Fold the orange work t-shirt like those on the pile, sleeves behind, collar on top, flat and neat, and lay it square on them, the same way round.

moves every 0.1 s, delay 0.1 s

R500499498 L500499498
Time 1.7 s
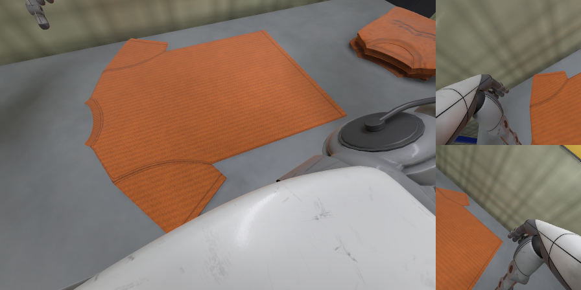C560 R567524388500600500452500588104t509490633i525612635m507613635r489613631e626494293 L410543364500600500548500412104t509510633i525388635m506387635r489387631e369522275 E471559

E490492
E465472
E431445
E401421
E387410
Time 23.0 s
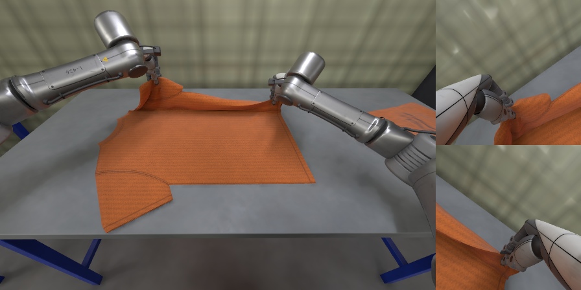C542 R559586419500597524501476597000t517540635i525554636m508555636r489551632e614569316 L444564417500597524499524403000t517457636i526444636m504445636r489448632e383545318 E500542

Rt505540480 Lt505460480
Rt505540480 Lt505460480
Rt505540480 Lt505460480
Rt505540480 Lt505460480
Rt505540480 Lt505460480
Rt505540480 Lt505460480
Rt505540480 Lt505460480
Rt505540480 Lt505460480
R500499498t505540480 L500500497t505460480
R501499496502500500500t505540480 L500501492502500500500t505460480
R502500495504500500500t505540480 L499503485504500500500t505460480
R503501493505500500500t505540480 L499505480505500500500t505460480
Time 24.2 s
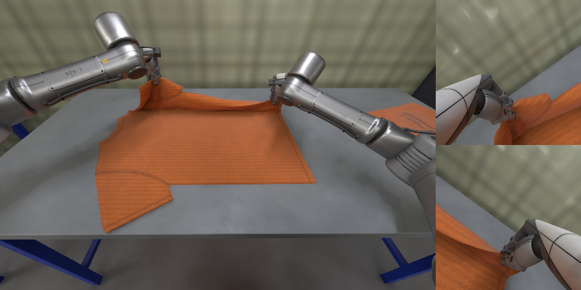C542 R560586418500597525501475597000t517540635i525554636m508555636r489551632e615570315 L444564416500597525500525403000t517457636i526444636m504445636r489448632e382545317 E500542

R503501492506500500500t505540480 L499507478505500500500t505460480
R503502491506500500500t505540480 L499510477506501500500t505460480
R503502492506500500500t505540480 L499511477506501500500t505460480i494523489
R503503492506500500500t505540480 L499511478505500500500t505461480
R502503492506500500500t505540480 L499511479505500500500t505461480
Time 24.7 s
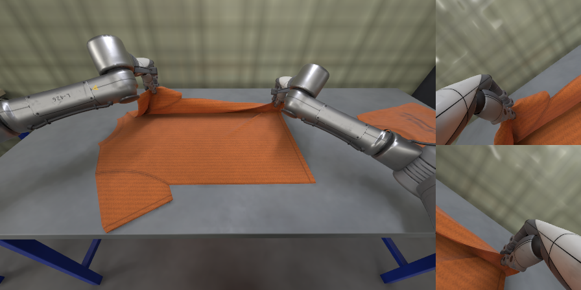C542 R561587415500594535501465594000t517540635i525554636m508555636r489551632e619575311 L443569406500594535499535406000t517457636i526443636m504445636r489448632e374551310 E500542

R502504492506500500500t505540480 L499513479506500500500t505461480
R501504492505500500500t505540480 L499514480506500500500t505461480e490512487
R501504493505500500500t505540480 L499514481505500500500t505461480
R501505493506500500500t505540480 L499515481505500500500t505461480
R501506493506500500500t505540480 L500517482505500500500t505461480
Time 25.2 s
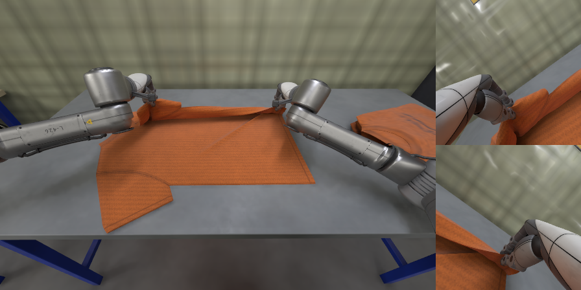C542 R562590412501590544501456590000t517541635i525554636m508555636r489551632e622581306 L443576396500589545499545411000t517457635i526443636m504445636r489448632e368558303 E500542

R501506494506500500500t505540480 L500517483505500500500t505461480
R501506494506500500500t505540480 L500518483505500500500t505461480
R500506494505500500500t505540480 L500518484505500500500t505461480
R500505494505500500500t505540480 L500517487505500500500t505461480
R500505495504500500500t505540480 L500515489504500500500t505461480e498514493
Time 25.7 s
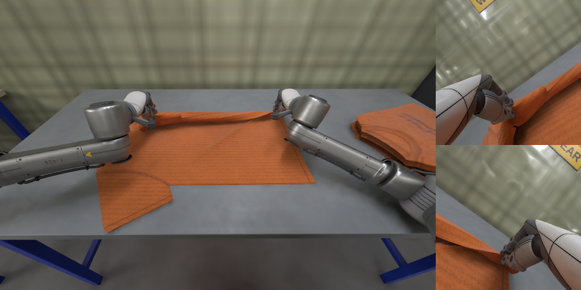C542 R562593409501585553501447585000t517541635i525554636m508555636r489551632e623587301 L442586388501585553499553415000t517457635i526443636m504445636r489448632e364567297 E500542

R501510495502500500500t505540480 L501511492503500500500t505461480e498509495
R502498500501500500500t505540480 L503494502499500500500t505461480e503500504
Rt505540480 Lt505461480e503497506
R502500499t505540480 L502493502t505461480
Rt505540480 Lt505461480
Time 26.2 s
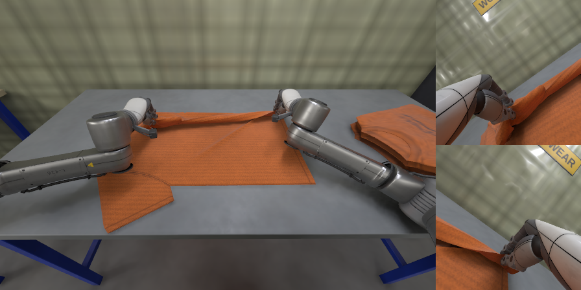C542 R562592409501583556501444583000t517541635i525554636m508555636r489551632e624588300 L443588386501583555499555417000t517457635i526443637m504445636r489448632e365570295 E500542

Rt505540480 Lt505461480
R502500499500500500500t505540480e500497502 Lt505461480
Rt505540480e503492502 Lt505461480
R502497500t505540480e504489502 Lt505461480
Rt505540480e503490502 Lt505461480
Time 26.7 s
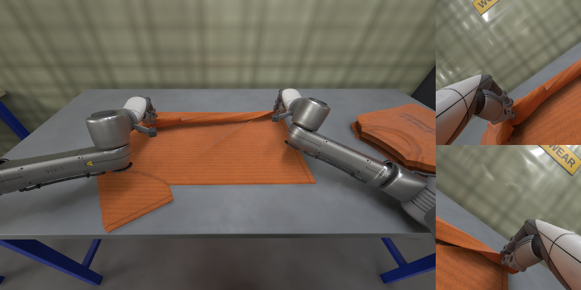C542 R562591409501583556501444583000t517541635i525554636m508555636r489551632e624586300 L443587386501584555499555416000t517457635i526443637m504445636r489448632e364569295 E500542

Rt505540480 Lt505461480
Rt505540480 Lt505461480
Rt505540480 Lt505461480
Rt505540480 Lt505461480
Rt505540480 L500500499t505461480
Rt505540480 Lt505461480
Rt505540480e498499500 Lt505461480e501500500
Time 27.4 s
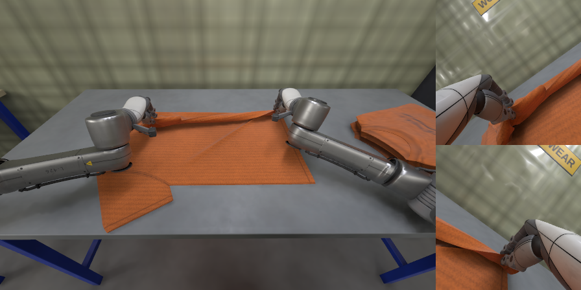C542 R562591409501583556501444583000t517541635i525554636m508555636r489551632e625584301 L443587386501584555499555416000t517457635i526443637m504445636r489448632e364569295 E500542

Rt505540480e498497499 Lt505461480e502498500
Rt505540480e497496498 L500500499t505461480e502496499
R500500499t505540480e497496498 Lt505461480e502496499
Rt505540480e497495497 Lt505461480e502495498
Rt505540480e497494496 Lt505461480e502495498
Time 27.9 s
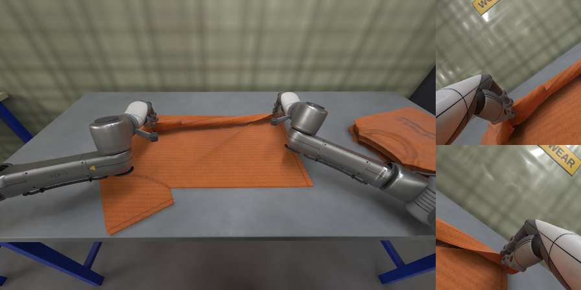C542 R562596409501583556501444583000t517541635i525554636m508555636r489551632e624587300 L443592386501583555499555417000t517457635i526443637m504445636r489448632e364572295 E500542

Rt505540480e496492496 Lt505461480e503493498
Rt505540480e496492496 Lt505461480e503493497
Rt505540480e495492495 Lt505461480e503493497
Rt505540480e495492495 Lt505461480e503492497
R501500499t505540480e495491495 Lt505461480e503492497
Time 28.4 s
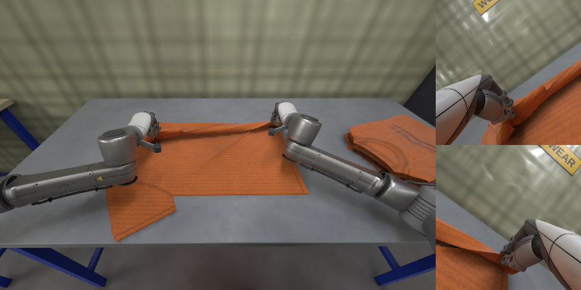C542 R562606409501583556500444583000t517541635i525554636m508555636r489551632e623593297 L443602386501584555499555416000t517457635i526443637m504445636r489448632e365579293 E500542

Rt505540480e495491496 Lt505461480e504492497
Rt505540480e495491496 Lt505461480e504492497
Rt505540480e494491496 Lt505461480e504492497
R500499499t505540480e494492496 L500499499t505461480e504493497
Rt505540480e494493497 Lt505461480e504493498
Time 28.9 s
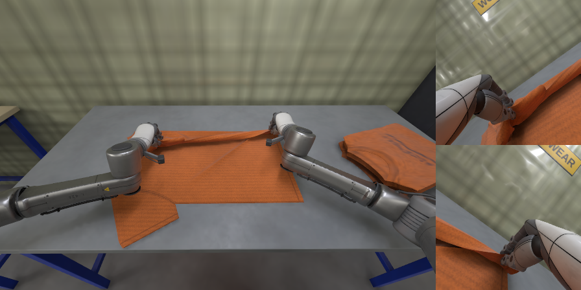C542 R562618409501583556500444583000t517541635i525554636m508555636r489551632e621599295 L443614386501584555499555416000t517457635i526443637m504445636r489448632e366585291 E500542

Rt505540480e495493498 Lt505461480e503494498
R500498499t505540480e496494498 L500499499t505461480e503495499
Rt505540480e496496499 L500498499t505461480e503496499
Rt505540480 Lt505461480e502497500
Rt505540480 Lt505461480
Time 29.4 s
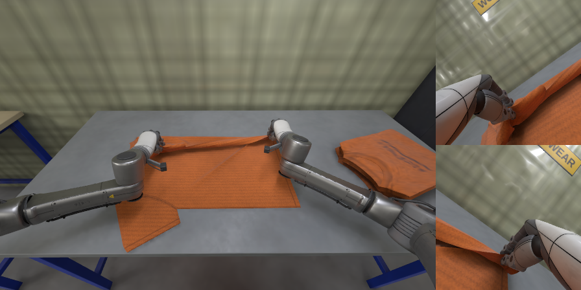C542 R562625409501583556501444583000t517541635i525554636m508555636r489551632e619603293 L443622386501584555499555416000t517457635i526443637m504445636r489448632e367590289 E500542

Rt505540480 Lt505461480
Rt505540480 Lt505461480
Rt505540480 Lt505461480
Rt505540480 Lt505461480
Rt505540480 Lt505461480
R501499500t505540480 L500500500t505461480
R500501501t505540480 L500502502t505461480
R499503502t505540480 L501505504t505461480
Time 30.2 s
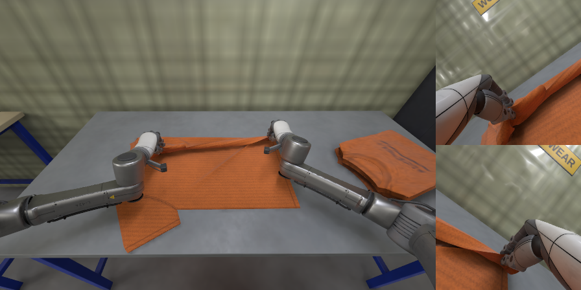C542 R562626410501583556501444583000t517541635i525554636m508555636r489551632e619604293 L443622387501584555499555416000t517457635i526443637m504445636r489448632e368590289 E500542

R499504503t505540480 L501507505t505461480
R499505504t505540480 L501509506501500500500t505461480
R499506505t505540480 L501509507t505461480
R498506505t505540480 L500509507t505461480
R499505504t505540480 L500508507t505461480
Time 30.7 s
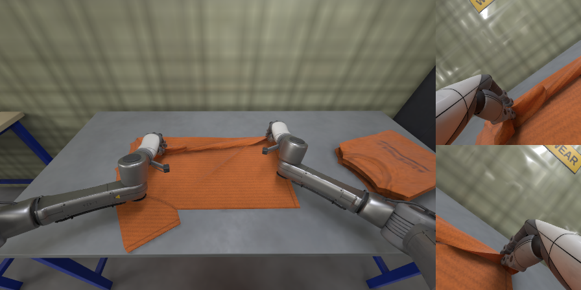C542 R561629412501583556501444583000t517541635i525554636m508555636r489551632e617605294 L443627390501583556499556417000t517457635i526443637m504445636r489448632e370593290 E500542

R499504503500500501500t505540480 L501507505501500500500t505461480
R500503502t505540480 L501505504t505461480
Rt505540480 L500503502t505461480
R500500500t505540480 Lt505461480
Rt505540480 Lt505461480
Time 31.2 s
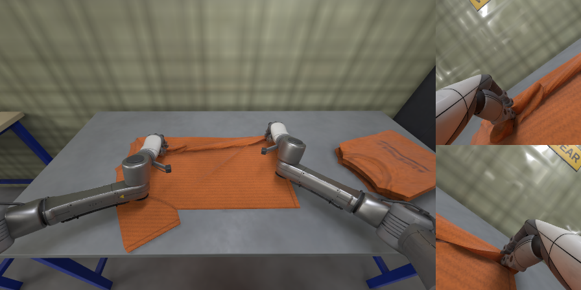C542 R561631414500583556501444583000t517541635i525554636m508555636r489551632e615606294 L443630393501583556499556417000t517457635i526443637m504445636r489448632e372596290 E500542

Rt505540480 Lt505461480
Rt505540480 Lt505461480
Rt505540480 L501498500t505461480
R500495501498500500500t505540480 L501491502498500500500t505461480e500490508
R500490503495500500500t505540480 L501482505497500500500t505461480
R500486506492500500500t505540480 L501473509495500501500t505461480
R500485507491500500500t505540480 L501469512493500501500t505461480
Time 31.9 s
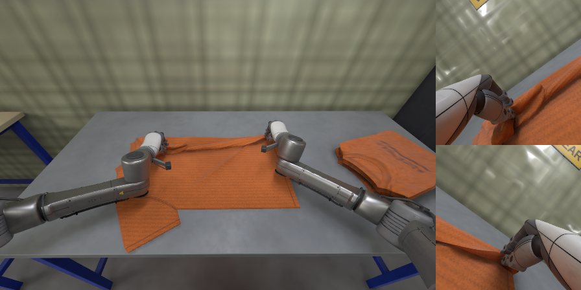C542 R561630414500585553501447585000t517541635i525554636m508555636r489551632e615604296 L443627394501584554499554416000t517457635i526443636m504445636r489448632e372592293 E500542

R501486508490500500500t505540480 L502467515493500500500t505461480
R500489509489500500500t505540480e498471522 L501468517493500500500t505461480e504469522
R500493511489500500500t505540480e494474522 L501469519492500500500t505461480
R500496512489500499500t505540480 L501470522491500500500t505461480
R500500512490500500500t505540480 L502472524491500500500t505461480
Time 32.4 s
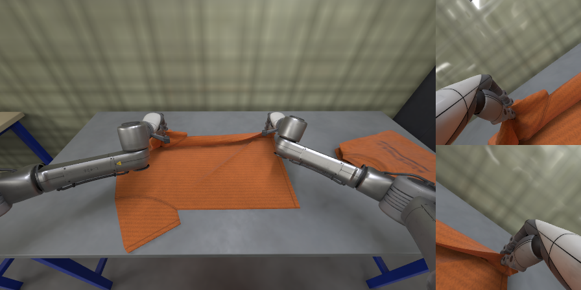C542 R561625419500593537501463593000t517541635i525554636m508555636r489551632e615591306 L444612402500590543499543410000t517457635i526443636m504445636r489448632e373578303 E500542

R500500513491500500500t505540480 L502474525492500500500t505461480
R500501514490500500500t505540480 L501478528492500500500t505461480
R499502515490500500500t505540480 L500484531491500500500t505461480
R499505515490500500500t505540480 L500491533491500500500t505461480
R500508515489500500500t505540480 L501496533492500500500t505461480
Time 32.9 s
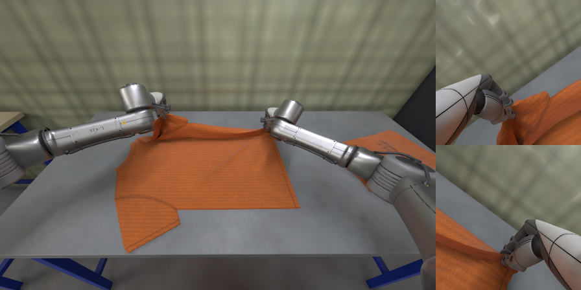C542 R561627426500598519501481598000t517541635i525554636m508555636r489551632e608583315 L445601416500596527499527404000t517457635i526443636m504445636r489448632e381565314 E500542

R499510513490500500500t505540480 L500499531494500501500t505461480e529489523
R499511511492500499500t505540480 L499501528495499501500t505461480e528492519
R500509508494500499500t505540480 L499501522497499500500t505461480e525495517
R500506505496500500500t505540480 L500501515498500500500t505461480
R500503502t505540480 Lt505461480
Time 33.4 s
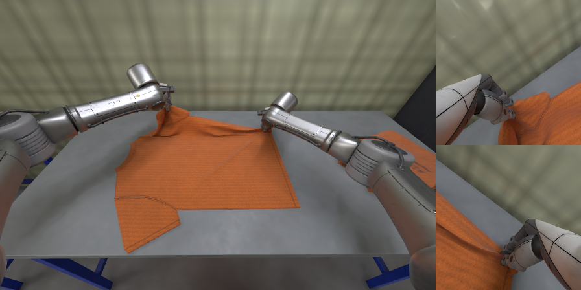C542 R561633432500600502501498600000t517541635i525554636m508555636r489551632e596578323 L445601431500599515499515401000t517457635i526443636m504445636r489448632e394559324 E500542

Rt505540480 L500499501t505461480
Rt505540480 Lt505461480
Rt505540480 Lt505461480
Rt505540480 Lt505461480
Rt505540480 Lt505461480
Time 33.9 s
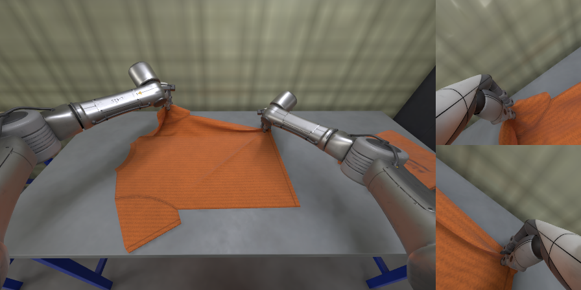C542 R561634433500600501501499600000t517541635i525554636m508555636r489551632e595578324 L445602434500599514499514401000t517457635i526443636m504445636r489448632e396559325 E500542

Rt505540480 Lt505461480
Rt505540480 Lt505461480
R500500498t505540480 Lt505461480
Rt505540480 Lt505461480
Rt505540480 Lt505461480
Rt505540480 Lt505461480
R500499498t505540480e497494504 Lt505461480
Rt505540480e499486506 Lt505461480
Rt505540480e500482506 Lt505461480
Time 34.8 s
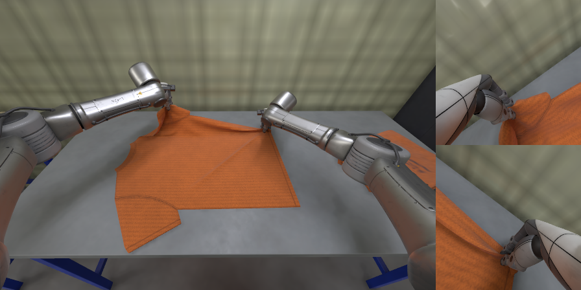C542 R561634433500600501501499600000t517541635i525554636m508555636r489551632e595577324 L445602434500599514499514401000t517457635i526443636m504445636r489448632e396559325 E500542

Rt505540480e499482506 Lt505461480
R501499499499500500500t505539481e496482506 Lt505461480
R501500499498500500500t503528488i497488494m498496496r500506500e492488507 Lt505461480
R501501500498500500500t500504496i499507499m499511499r500514501 Lt505461480
R500501500497500500500t498486499i500518501m499518499r500526502 Lt505461480
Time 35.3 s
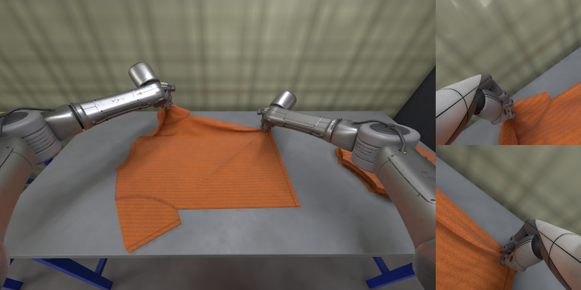C542 R561634433500600499501501600000t517541635i526555636m508556636r489554632e596568326 L445602434500599514499514401000t517457635i526443636m504445636r489448632e396559325 E500542

R500500501497500500500t497483499i500521500m499515499r500518500 Lt505461480
R501500502497500500500t497481500i498520499m498516500 Lt505461480
R501500503497500500500t499493500i498515498r500503498 Lt505461480
R501500505497500500500i498511499m500504501 Lt505461480
R501500506497500499500 Lt505461480
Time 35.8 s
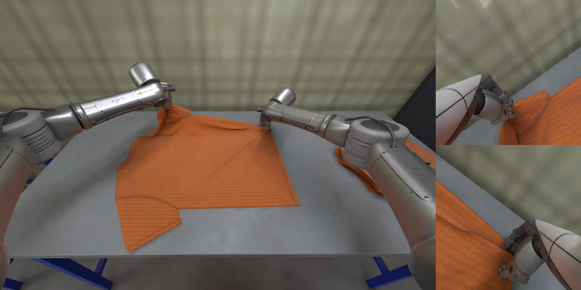C542 R561634434499600494501506600038t514524634i524579634m506577634r489575631e592567328 L445602434500599514499514401000t517457635i526443636m504445636r489448632e396559325 E500542

R501500507t500501500i500503500 Lt505461480
R501500507498500500500i500501501 Lt505461480
R500500507498500500500i500499501 Lt505461480
R500501505498501500500i501498502e462499509 Lt505461480
R501503503498501499500t500507499i501501501m500499500r500498500e455496509 Lt505461480
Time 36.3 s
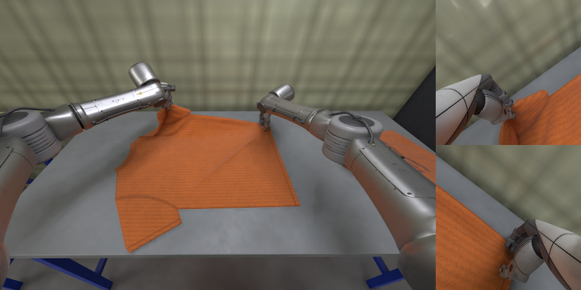C542 R561634439499599489501511599036t514525634i524579634m506575635r489576631e580567332 L445602434500599514499514401000t517457635i526443636m504445636r489448632e396559325 E500542

R501500503t501515497i500498500m500497500e449495506 Lt505461480
R500499501500500499500t502521495i500496499m500495499r500497500e462499503 Lt505461480
Rt501513497i500497500r500497500e482502500 Lt505461480
Rt499503500i500499501m500497500r500497500 Lt505461480
R501498493500500500500t498495502i500502501r500497500 Lt505461480
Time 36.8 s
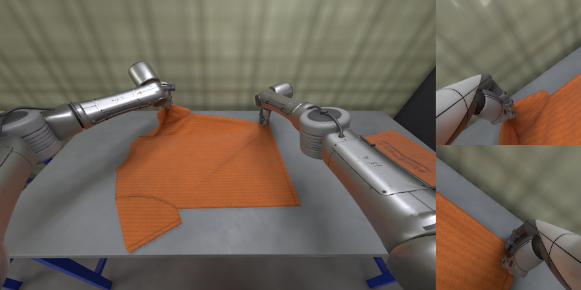C542 R562634442500599488501512599011t518544630i524572634m506569634r489573631e564564334 L445601434500599514499514401000t517457635i526443636m504445636r489448632e396559325 E500542

Rt498493502i500503501m500499501r500497500 Lt505461480
Rt498495502r500497500 Lt505461480
Rt498487502i501502501m500506501r500505500 Lt505461480
Ri501503502m500507501r500507500 Lt505461480
Ri501504502m500507501 Lt505461480
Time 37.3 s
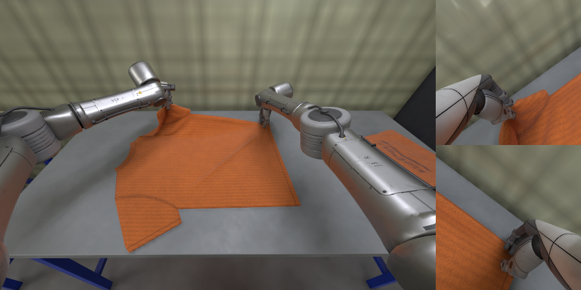C542 R562634442500599488501512599024t516532634i525573635m506571635r489572631e564564335 L445601434500599514499514401000t517457635i526443636m504445636r489448632e396559325 E500542

Ri500505501m500505500 Lt505461480
Lt505461480
R500500494t500499500i500505500m500503500 Lt505461480
Re497502499 Lt505461480
Rm500501501 Lt505461480
R501498496501500500500i500504501e503501498 Lt505461480
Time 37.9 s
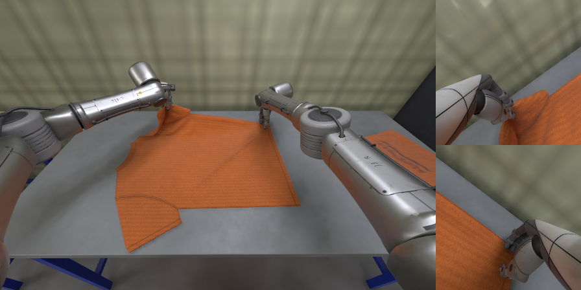C542 R562634442500599488501512599034t515526634i525576635m506577635r489576631e564564335 L445602434500599514499514401000t517457635i526443636m504445636r489448632e396559325 E500542

R501496498503500500500e514499499 Lt505461480
R502495498504500500500 Lt505461480
R502495497504500500500i500501500m500499500 Lt505461480
R502497497504500500500i500497500 Lt505461480
R501498498504500501500i500497499 Lt505461480
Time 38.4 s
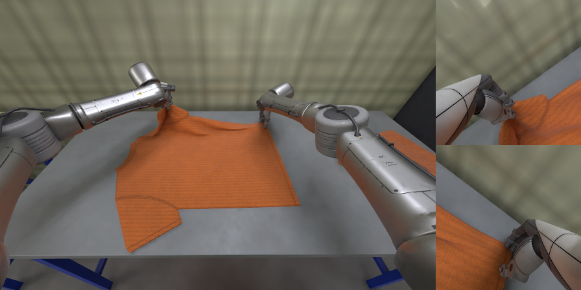C542 R562633443501600494501506600036t515526634i525579636m506577636r489576631e573562334 L445602433500599514499514401000t517457635i526443636m504445636r489448632e395559325 E500542

R502499499504500501500 Lt505461480
R502500499504500500500 Lt505461480
R502503498503500500500 Lt505461480
R502505497 Lt505461480
R501504497 Lt505461480
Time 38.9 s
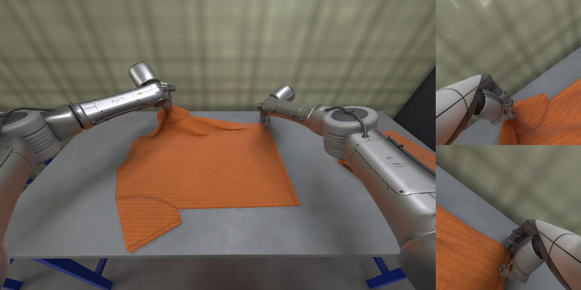C542 R563634444500600500501500600034t515526634i525576635m506576636r489576631e578562333 L445602434500599514499514401000t517457635i526443636m504445636r489448632e396559325 E500542

R500501496501500500500 Lt505461480
R500501496 Lt505461480
Lt505461480
Lt505461480
Lt505461480
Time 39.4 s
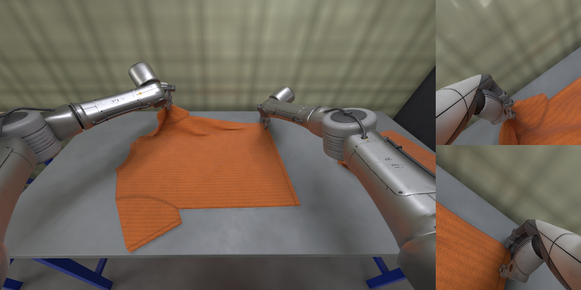C542 R563635445500600501501499600034t514526634i525576635m506575635r489576631e578563333 L445602434500599514499514401000t517457635i526443636m504445636r489448632e396559325 E500542

Lt505461480
Rt500500501 Lt505461480
Lt505461480
Lt505461480
Lt505461480
Lt505461480
Lt505461480
Lt505461480
R500499496 Lt505461480
R499496496 Lt505461480
R497496496 Lt505461480
R495496496t500500499 Lt505461480
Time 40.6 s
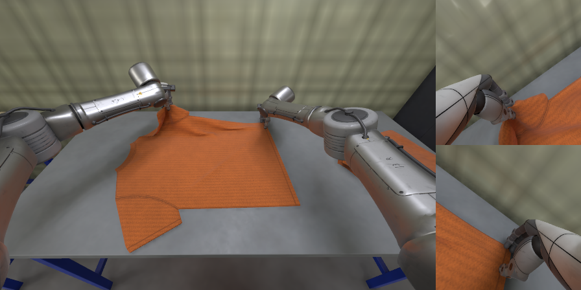C542 R563634445500600500501500600034t514526635i525576635m506576635r489576631e578563333 L445602434500599514499514401000t517457635i526443636m504445636r489448632e396559325 E500542

R494497496 L500498498t505461480
R494499497 Lt505461480
R495502497 Lt505461480
R498504496 Lt505461480
R500502496 Lt505461480
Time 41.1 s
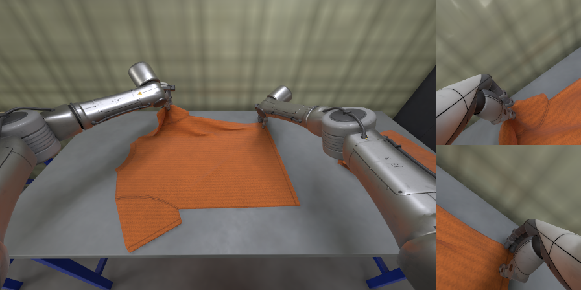C542 R560634445500600500501500600034t515526634i525576635m506576635r489576631e577563333 L445602433500599514499514401000t517457635i526443636m504445636r489448632e396559325 E500542

R500501496 Lt505461480
Rt500500501 Lt505461480
Lt505461480
Lt505461480
Rt500499500 Lt505461480
R500502495 Lt505461480
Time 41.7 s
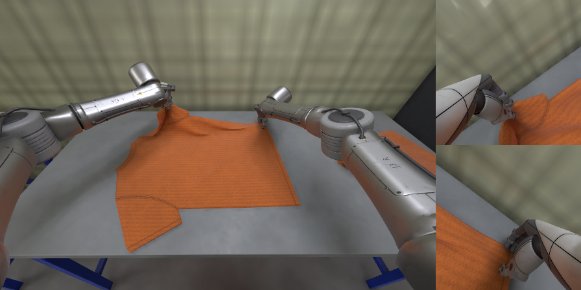C542 R560635445500600500501500600034t515526634i525576635m506576635r489576631e577563333 L445602434500599514499514401000t517457635i526443636m504445636r489448632e396559325 E500542

R500502494m500499500 Lt505461480
R500502493 Lt505461480
Lt505461480
R501501494 Lt505461480
R500501494 Lt505461480
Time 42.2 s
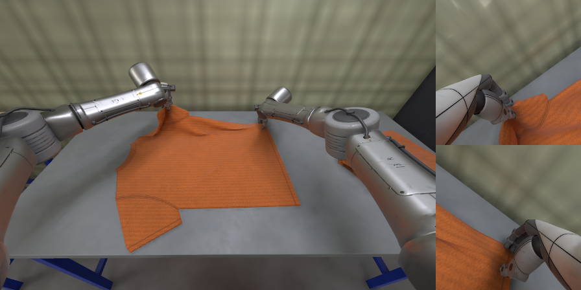C542 R560635444500600501501499600033t515527634i525576635m506575635r489576631e579563333 L445602434500599514499514401000t517457635i526443636m504445636r489448632e396559325 E500542

R500502494t499497500 Lt505461480
R501501494 Lt505461480
R501501494m500501500 Lt505461480
R501502494 Lt505461480
R500501494t500498501 Lt505461480
